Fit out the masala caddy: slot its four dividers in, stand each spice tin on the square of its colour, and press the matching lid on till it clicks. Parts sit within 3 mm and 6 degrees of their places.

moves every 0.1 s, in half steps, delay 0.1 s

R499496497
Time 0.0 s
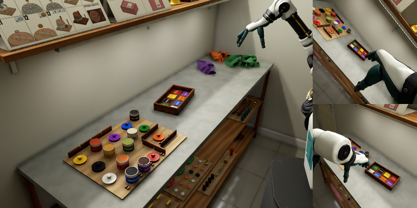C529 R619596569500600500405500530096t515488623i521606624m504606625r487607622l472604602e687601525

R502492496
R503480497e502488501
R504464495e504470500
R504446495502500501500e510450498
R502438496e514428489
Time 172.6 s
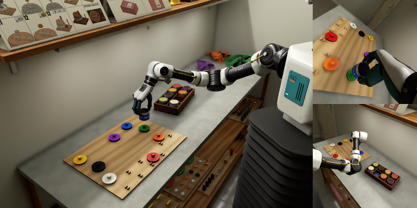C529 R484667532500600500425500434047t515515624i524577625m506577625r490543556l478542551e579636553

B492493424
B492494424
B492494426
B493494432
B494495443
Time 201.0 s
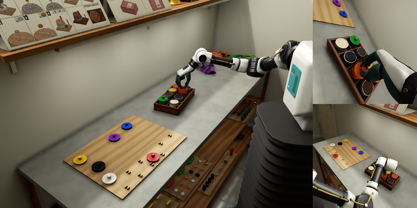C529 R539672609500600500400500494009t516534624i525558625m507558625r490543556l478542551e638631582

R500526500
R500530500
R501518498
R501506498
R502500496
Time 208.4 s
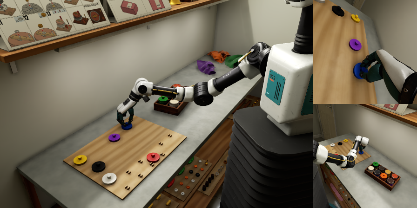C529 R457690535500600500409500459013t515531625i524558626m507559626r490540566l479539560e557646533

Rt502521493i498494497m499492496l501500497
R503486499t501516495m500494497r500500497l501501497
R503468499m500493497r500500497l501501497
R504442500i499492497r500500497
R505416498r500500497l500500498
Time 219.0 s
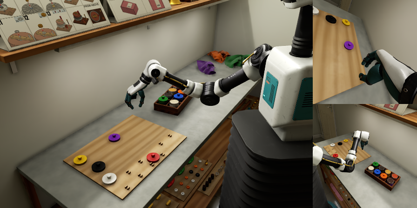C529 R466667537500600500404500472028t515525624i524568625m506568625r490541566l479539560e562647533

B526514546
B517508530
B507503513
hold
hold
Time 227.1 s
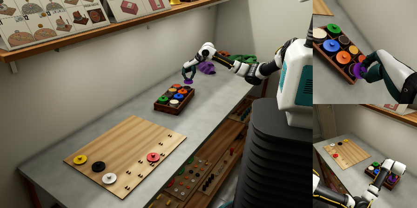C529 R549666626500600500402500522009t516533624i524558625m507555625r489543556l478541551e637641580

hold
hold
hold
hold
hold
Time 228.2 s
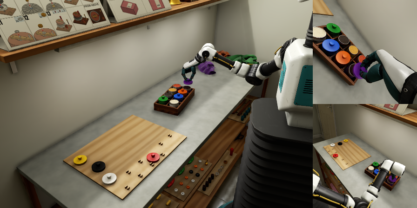C529 R549668627498600503402497522009t516533624i524558625m507555625r489543556l478541551e639642580

R499520478519498517500
R499516482513498515500
R500514489507498510500
R500516496
R497512503500500500500
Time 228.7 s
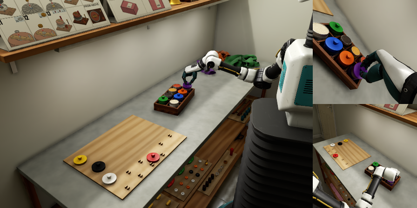C529 R549672623485598515403483519009t516533624i524558625m507555625r489543556l478541551e649646576

R493506506496500494500
R491502509488500488500
R490502508481500483500
R492506507480500482500
R495506502483500484500
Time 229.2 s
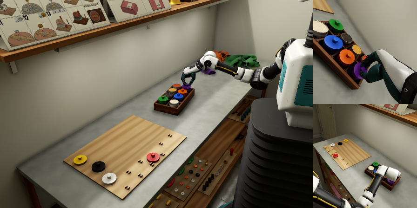C529 R547675625491599509403490520009t516533624i524558625m507555625r489543556l478541551e642646576

R497510497490500489500
R499514493
R501522494m498491496l500501500
R502528495
R502534495
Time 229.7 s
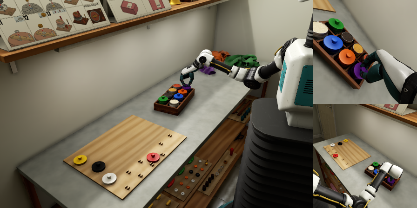C529 R546677625499600501402498520008t515532624i524557625m507555625r489543556l478541551e634645576

R502538495
R502538496
R502534496
R502524495
R502508495
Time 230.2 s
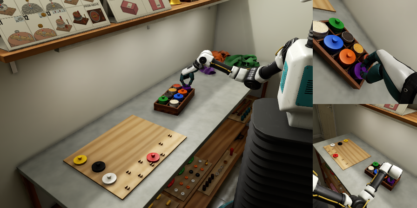C529 R546677625498600502402498520008t515533623i524557625m505555624r489543556l478542551e634645575

R501492494
R501476494
R501468494
R502464496m500490495
R502474496
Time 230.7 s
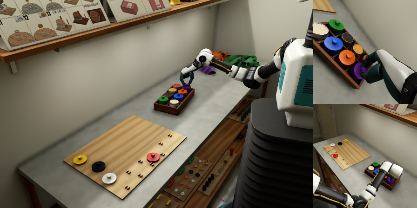C529 R546675625500600500402499520008t515533623i524557625m505555625r489543556l478542551e634645576

R501484498
hold
R501494498
hold
hold
hold
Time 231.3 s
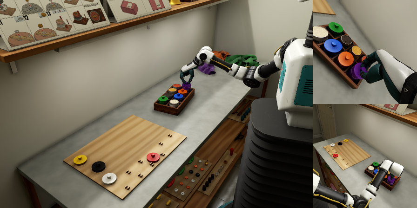C529 R546672625499600501402499520008t515533623i524557625m506555625r489543556l478542551e634644577

R502510496
R503524497
R504528495
R503520497
hold
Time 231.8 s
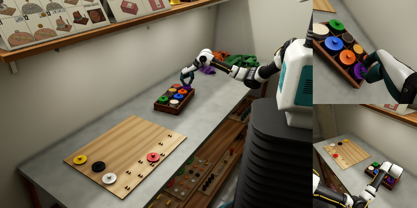C529 R547676624499600500402499520008t515533623i524557625m506555625r489543556l478542551e635645576

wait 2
Rt501515495i498492497m500493496
R501494498t500505499i499497499m500497499
R501492498t500499500i500501500m500501500
R501486498t500497500i500503500m500503500
R500470496t500496500i500505500m500505500
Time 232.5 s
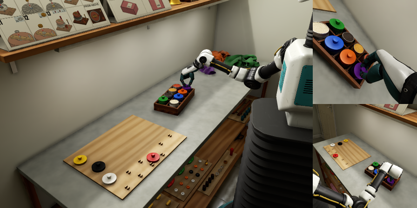C529 R547676624499600500402499520011t515531624i524558625m506556625r489543556l478542551e635645576

R500452496t500492500i500510500m500513500r500498503l501498503
R504448491500496500500t500494500i500508500m500511500r500498506l500499503
R506454487498492499500t500498500m501507500r500500505l500499504
R506470487r500500503l500499502
Rr500500502l501498504
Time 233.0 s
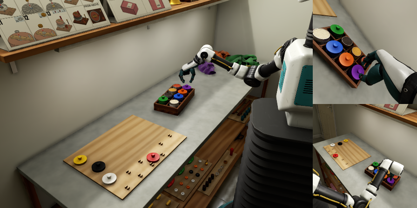C529 R547668623500600500402499518029t515524624i524568625m506568625r490541561l478541554e635643578

R502494496r500500502
Rr500500502l501499503
Rr500500502
Rl501500502 B501501502
Rr500500501 B503503510
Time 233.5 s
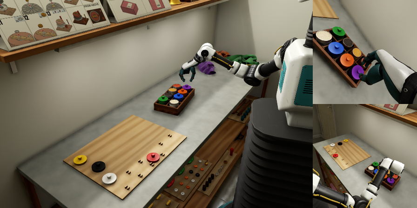C529 R547667623500600500401500517028t515525624i524568625m507568625r490541564l478539559e635642579

Rr500499501 B506507520
B509511532
B511515542
B514519552
B516522560
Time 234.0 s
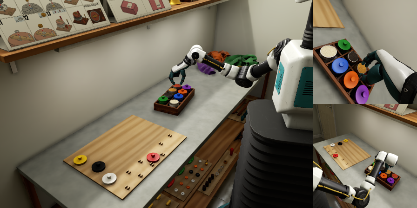C529 R527667609500600499400500507028t515525624i524568625m507568625r490540566l479539560e622642575

B518525568
B519526573
B521528579
B522530582
B522531584
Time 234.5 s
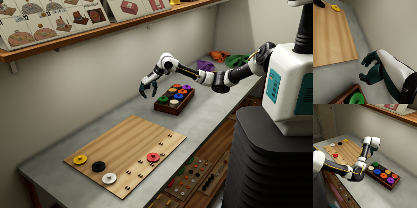C529 R483667565500600499402500481028t515525624i524568625m507568625r490540566l479539560e585642558

B521530582
B521529581
B520528577
B519527574
B518524567
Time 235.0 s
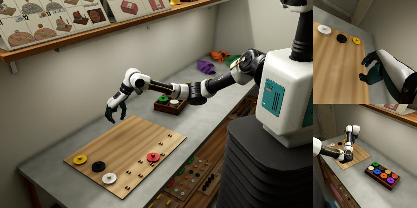C529 R448667504500600500412500453028t515525624i524568625m507568625r490540566l479539560e548642526

B516521559
B514518552
B511514541
B508511531
B505507520
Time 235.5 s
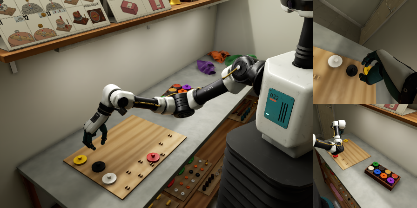C529 R436667460500600500422500437028t515525624i524568625m507568625r490540566l479539560e528642499

B502503509
hold
hold
hold
hold
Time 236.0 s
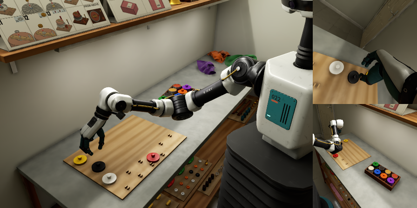C529 R435667454500600500424500436028t515525624i524568625m507568625r490540566l479539560e526642493

hold
hold
hold
hold
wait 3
R501512513500502500500
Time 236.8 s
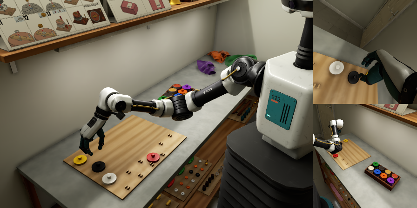C529 R435667454500600500424500436028t515525624i524568625m507568625r490540566l479539560e526642493

R497532525
R498566530500502500500
R499588522
R502590510
R503574503502502501500
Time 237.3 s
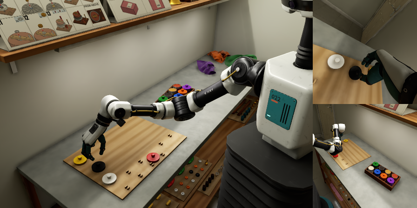C529 R434680459500600499423500436028t515525624i524568625m507568625r490540566l479539560e528643495

R503548499
R503528499
R503510499
hold
hold
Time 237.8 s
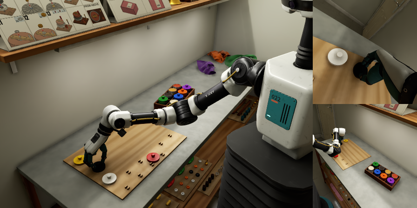C529 R434690459500600500422500437028t515525624i524568625m507568625r490540566l479539560e530647492

R503496499
hold
Rt500504500i500495500m500495500
hold
Ri500495500m500495500
Rt500503500i500495500m500495500
Ri500495500m500495500
Rt500503500i500495500m500495500
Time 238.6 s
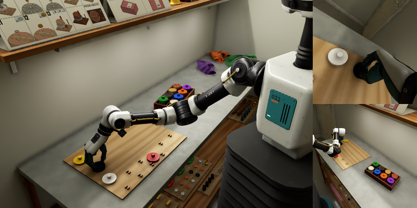C529 R434690459500600500422500437018t515529624i524562625m507563625r490540566l479539560e530647491

Rt500503500i500495500m500495500
Rt500499500i500495500m500495500
Rt500503499i499498499m500499499
Rt501512497i498496498m499496498r500500498l500501498
Rt502521493i498493497m499494496r500500497l501500497
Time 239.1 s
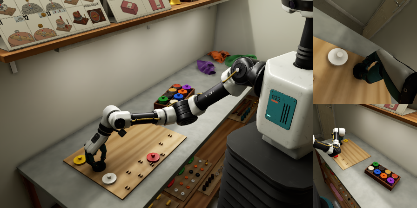C529 R434690459500600500422500437013t515529624i524557626m507557626r490540566l479539560e530647491

Rt502521493i498491497m499492496l501500497
R503482497t502520493i498489496m500490495r500500497l501500497
R503458497r500500497
R501426503l500500498
R498398514m499491496r500501497l500500498
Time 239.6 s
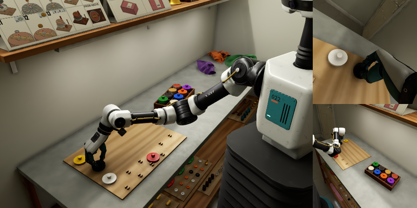C529 R434687459500600500422500437009t515533624i523558626m507557625r490540561l479539556e530647492

R490396537500504500500t502516495i498490497m499492497l500500498
R481414566500510500500t502513496i499492497m499494497r500501497l500501498
R476444583498512499500l500501498
R475470581498512499500r500501498
R483486558500508500500l500501499
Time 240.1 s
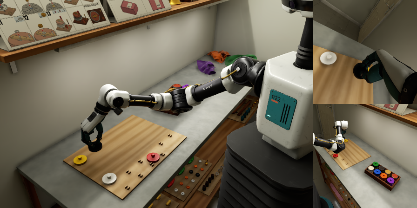C529 R431668469500600500419500441010t515532624i524557625m506557625r490541558l478540553e526636502

R493494530
Rt501515495i498492497r500501499l500501499
Rm500493497l500501499
R503496499i498491497
Rt502516495
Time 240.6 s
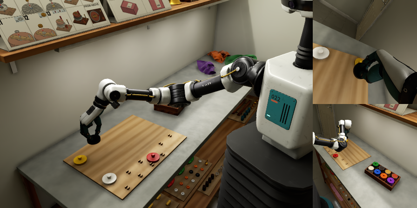C529 R428667477500600500417500444010t515532624i524557625m506557625r490542556l478541551e525633505

B496498494
Rt502517495 B490494483
Rm499492496 B483489470
Ri498490496 B476486458
Rt502517494 B469483448
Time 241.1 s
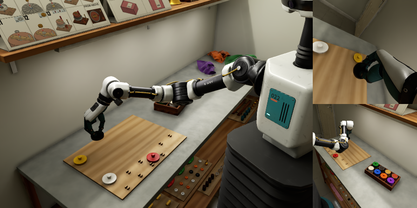C529 R432667488500600500415501447009t515533624i524557626m507557625r490543556l478542551e530633513

B464480440
R506494496499500502500 B461478435
Rt503519493i497490496m499491496 B458477429
R502496496 B457477428
B459478431
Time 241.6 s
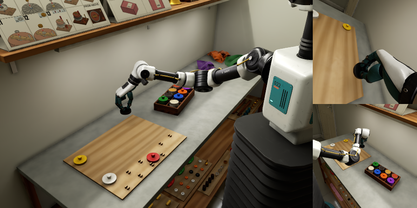C529 R461667544500600500405500467009t515533624i525557625m506557625r490543556l478542551e563633546

Ri497489496 B460479433
B465481439
B470483447
B476486457
B482489470
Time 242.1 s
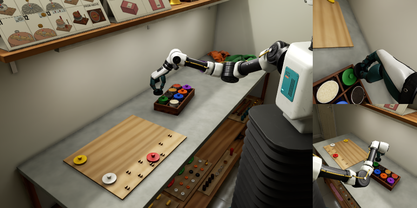C529 R504667593499600500401499490009t516533624i524558626m506557625r490543556l478542551e602633571

B489494482
hold
hold
hold
hold
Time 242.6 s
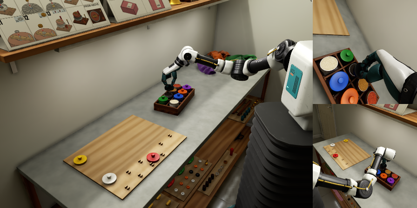C529 R517667604499600500400499496009t516533624i524558626m506557625r490543556l478542551e614633576

Rt501519493i498488495
hold
hold
hold
hold
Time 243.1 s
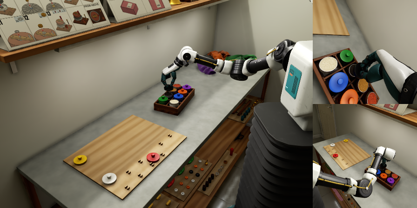C529 R517667604500600500400500496009t515533624i524557625m506557625r490543556l478542551e614633577

hold
hold
R503496499
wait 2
R504502495505500504500
R505508489508500510500
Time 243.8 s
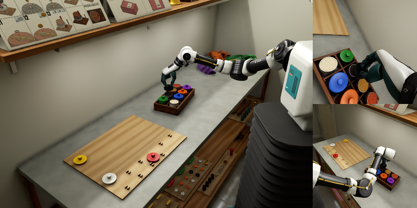C529 R517667604500600500400500496009t515533624i524557625m506557625r490543556l478542551e614633576

R510516483512498517500
R510520478514498522500
R510520478514498522500
R508516482512498517500
R505514489
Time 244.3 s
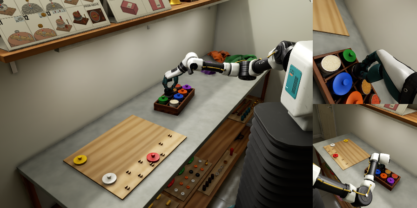C529 R518672601485598510401486494009t515533624i524557625m506557625r490543556l478542551e625635579

R502516496501500503500
R495512502498500499500
R491506505495500496500
R490502507491500487500
R490504507486500478500
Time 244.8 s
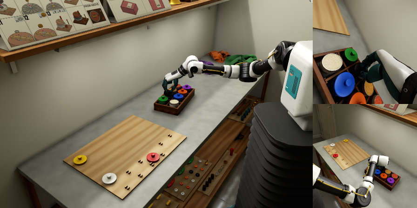C529 R517675601485598510401486494009t515533624i524557625m506557625r490543556l478542551e626637577

R491504505482500477500
R495506502485500480500
R498510499
R502514496
R502520496
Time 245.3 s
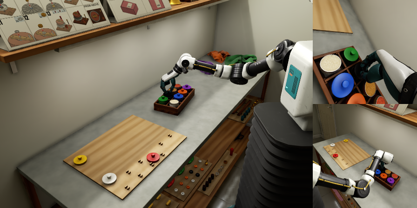C529 R515677602499600499400499494009t515533624i524557625m506556625r490543556l478542551e613637573

R503528497
R503534497
R503538499
R501538498
R501536498
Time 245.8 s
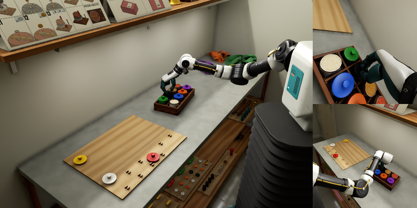C529 R516677602498600500400498494009t515533623i524556625m506556625r490543556l478542551e612637572

R502524496
R502510496
R502492496
R503476497
R502468496
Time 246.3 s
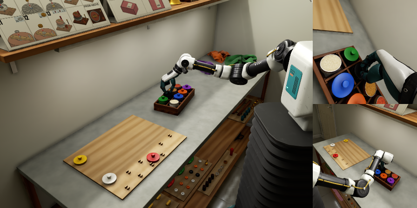C529 R515677602500600499400500494009t515533623i524556625m506556625r490543556l478542551e612637573

R502464496
R502474495
R503484497
hold
R503494499
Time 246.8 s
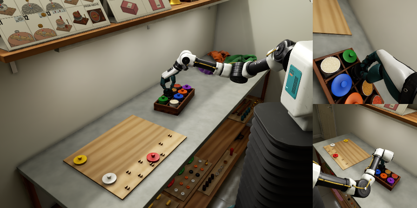C529 R516672602499600499400499494009t515533623i524557625m506556625r490543556l478542551e613636574

hold
hold
hold
R502510496
R501524498
R502530496
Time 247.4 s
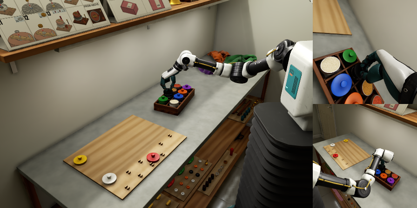C529 R516673602499600500400499494009t515533623i524557625m506556625r490543556l478542551e613636574

R501520498
R502506496500500500500
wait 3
Rt501510497i499495498m500495498
R503494499t500501500i500500501m500499500
R503492499t500498500i500502500m500502500
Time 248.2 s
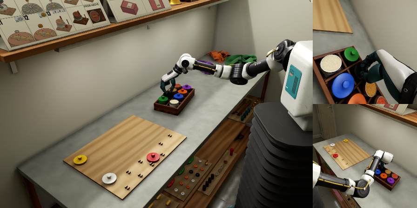C529 R515677601499600499400499494009t515532623i524557625m506556625r490543556l478542551e613637573

R501486498t500496500i500504500m500504500
R502466496t500493500i500510499m500511500r500499502l500499501
R500444489500498500500t500493500i499510500m500511500r500497503l501497503
R496442456500488500500t500497500i499507500m500507500r500498506l500499504
R488456420500476500500i499502500r500499504l501499503
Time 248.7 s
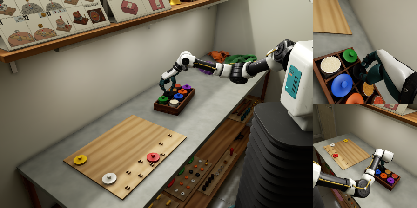C529 R515672601500600499400500494026t515525624i524566625m506566625r490541558l478540552e613636574

R483476391500466500500r500500503l501500505
R482488380500462500500r500500502
R481496377500462500500r500500502l500500504
R480496379500464500500r500500502
R480496379500464500500r500500502
